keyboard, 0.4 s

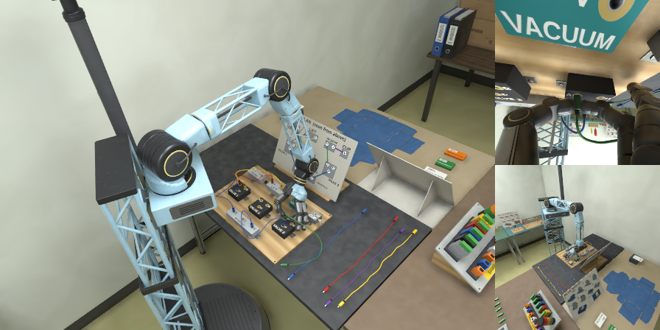R 27 1333 1127, -44 74 -51, 75 0 -66, 6, tips 0 -16 156, 30 96 176, 0 13 159, -30 94 176. Camera 1393, -7 66 75, 99 11 0

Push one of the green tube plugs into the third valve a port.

> d1 r2 z9 thumb 0 -17 7 index 0 24 -14 middle 0 25 13 ring 0 28 -17
